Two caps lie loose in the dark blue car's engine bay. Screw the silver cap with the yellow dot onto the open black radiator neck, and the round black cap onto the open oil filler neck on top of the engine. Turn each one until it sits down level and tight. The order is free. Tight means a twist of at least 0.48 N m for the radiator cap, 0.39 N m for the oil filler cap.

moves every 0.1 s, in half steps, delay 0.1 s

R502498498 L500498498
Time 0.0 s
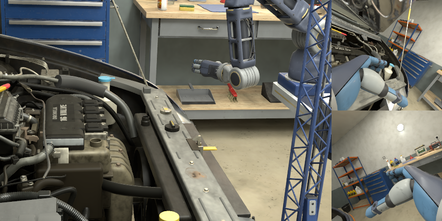C518 R660597826401509511508471595081t513490603i518589604m503590605r489590602e725526794 L543608719506520598599508493081t513510603i518411604m503411605r489410602e561524682

Lm500501500
Li498500500m500516499r500509501
R500498498 L502500498i496500500m500537488r500536496
Li496500500m501547468r502554473
Li497500500m502535463r502544457
Lr502521462
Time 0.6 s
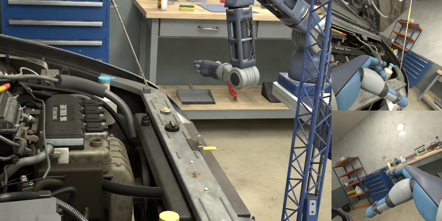C518 R660597826401509511508471595081t513490603i518589604m503590605r489590602e725526794 L543608719506520598599508493062t513510603i514411604m504459577r491464578e561524682

hold
Lm500501494
Lt500499500i500501500m500500496r500499496
L490502503498500500500t500488501i500511501m500500497
L477508510492500501500t500486501i500515501
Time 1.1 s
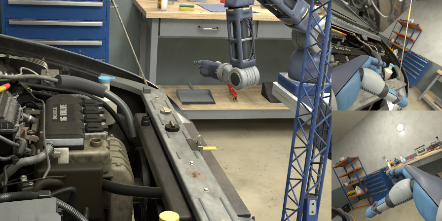C518 R660597826401509511508471595081t513490603i518589604m503590605r489590602e725526794 L542608719506520598599508493059t513509603i513413604m505463563r491467557e561524682

L460518520484500499500t500492502i500508502m500500499r500500499
L442528529474500500500t501480500i501519500m500500498r500500498
L427542537464500501500t500494500i500506500m500500499r500500499
L419554541456498500500t501481498i501519498m500500498r500499498
L419562541450498498500t499506499i499492499m500500501r500500501
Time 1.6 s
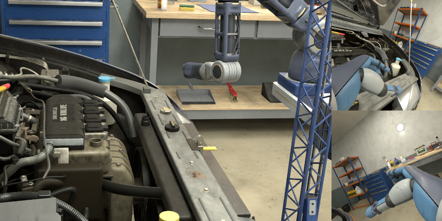C518 R660597826401509511508471595081t513490603i518589604m503590605r489590602e725526794 L527617726506543590599506490028t513489605i513434606m505463561r491466555e558523692

L423568541446498499500
L431572536446498501500
L445572531450498500500
L462564521458498500500i500499500
L479552512470500501500
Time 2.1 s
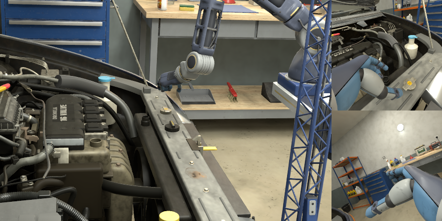C518 R660597826401509511508471595081t513490603i518589604m503590605r489590602e725526794 L508640736506581558599500490037t512494604i513426605m505463562r491466556e552527719

L490534503482500502500
hold
hold
L502498500
hold
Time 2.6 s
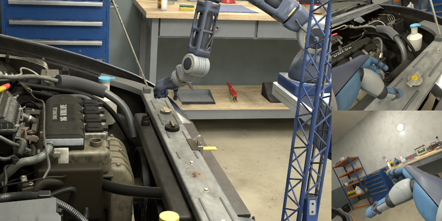C518 R660597826401509511508471595081t513490603i518589604m503590605r489590602e725526794 L506644737505586551599500490037t512495604i513426605m505463562r491466556e551530723

L501504508
L502512522e497508510
L502526542e492520523
L503538556
L503548556500500500500
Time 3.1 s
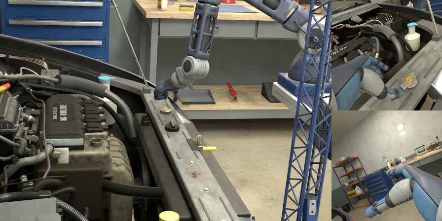C518 R660597826401509511508471595081t513490603i518589604m503590605r489590602e725526794 L507649744505586551599500490037t512495604i513426605m505463562r491466556e550532725

L502554548
L501548532
L501536516
L501526506
L502518502
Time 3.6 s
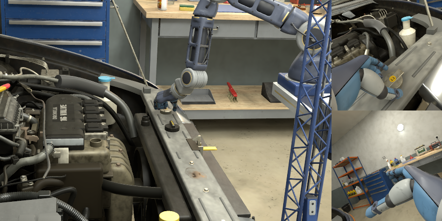C518 R660597826401509511508471595081t513490603i518589604m503590605r489590602e725526794 L507661753505586551599500490037t512495604i513426605m505463562r491466556e547544735

L502510500
hold
L502504500
Lt499498500i500502500
Lt499488500i500512500
Lt500483499i501517499m500500499r500500499
Lt501469494i502530494m500500497r500500497
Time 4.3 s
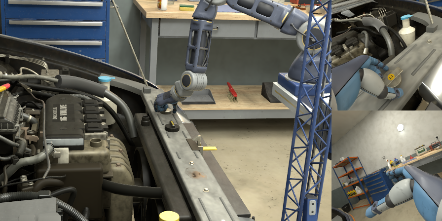C518 R660597826401509511508471595081t513490603i518589604m503590605r489590602e725526794 L507663754505586551599500490027t514489605i513434605m505463562r491466556e546546735

Lt502461487i504537486
Lm500500497
Lt502463486i505537485m500500497r500500498
Lr500500498
Lt501466487i503535486m500500497r500500498
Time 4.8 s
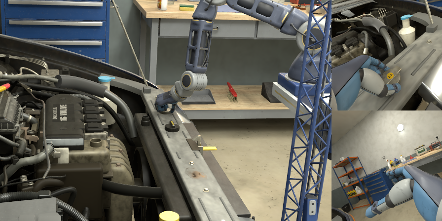C518 R660597826401509511508471595081t513490603i518589604m503590605r489590602e725526794 L507663754505586551599500490022t515485604i513436605m505463557r491466552e546546736

Lt501472491i503529490r500500498
L500494496t500480495i502522495m500500498r500500498e499494492
L497482494498504498500t499484497i501517497m500500498r500499498e503482486
L489470487500512500500t499490499i502511499m500500498r500499498
L478466480500524500500t499496500i501506500m500499498
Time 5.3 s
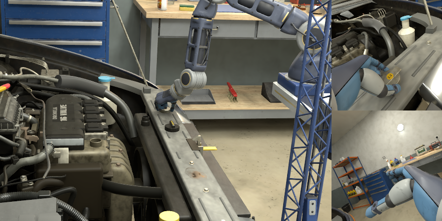C518 R660597826401509511508471595081t513490603i518589604m503590605r489590602e725526794 L506660753508586551599500485024t513486604i512436605m505463554r491466549e546543732

L461468467500534500500i501505500m500499500r500499500
L448476454500540500500t501491499i501508499
L445486449500536500500t501485497i501513497
L449494450500528500500t502478495i502521495
L460498461500518500500t503473493i503525493r500499499
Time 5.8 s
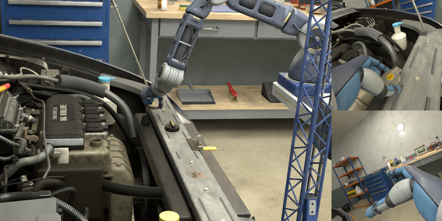C518 R660597826401509511508471595081t513490603i518589604m503590605r489590602e725526794 L493655742523586546589500455024t513486604i513436605m505462554r491465549e543546720

L471500470500510500500t502476494i503524493m500500499
L482500482t501485497i501515497r500499498
L493498491500502500500t501488498i501513498
Lt501488498i501512498
Lt501488498i501511498
